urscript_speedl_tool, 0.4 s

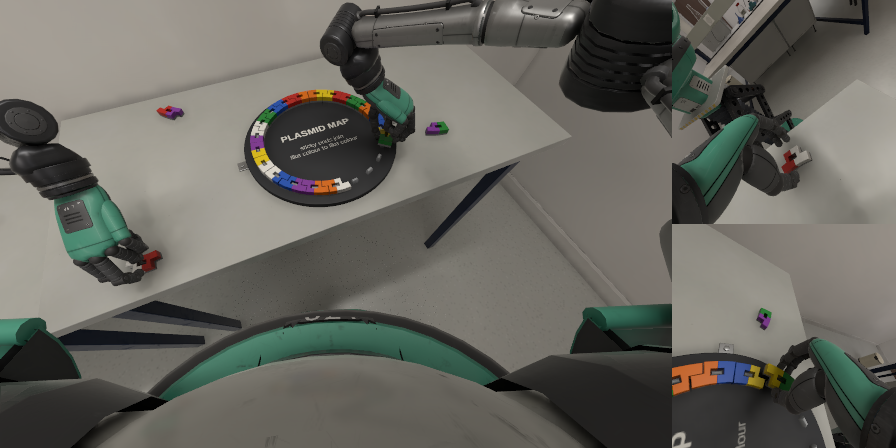R 116 397 424, -1 100 0, 99 1 -13, 25, tips 15 28 124, 23 68 125, 7 67 125, -10 42 56, -22 41 51. L -358 406 135, 1 100 0, -34 0 94, 47, tips 15 -16 124, 24 -78 126, 7 -78 125, -10 -40 66, -21 -39 59. Base. Head -2 58. Camera 447, 0 90 44, 100 0 0

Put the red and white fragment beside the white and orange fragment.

speedl(in_tool([0.003, -0.006, 0.004, 0.00, 0.00, 0.00]), a=5) # right
rq_move(228) # right
set_thumb([0.000, 0.000, 0.000]) # right
set_index([0.000, 0.000, 0.000]) # right
set_middle([0.000, 0.000, 0.000]) # right
set_ring([0.000, 0.000, 0.000]) # right
set_little([0.000, 0.000, 0.000]) # right
speedl(in_tool([0.003, -0.007, 0.012, 0.00, 0.00, -0.07]), a=5) # left
rq_move(131) # left
set_thumb([0.000, 0.000, 0.000]) # left
set_index([0.000, 0.000, 0.000]) # left
set_middle([0.000, 0.000, 0.000]) # left
set_ring([0.000, 0.000, 0.000]) # left
set_little([0.000, 0.000, 0.000]) # left
set_base([0.000, 0.000, 0.000])
set_head([0.00, 0.00])
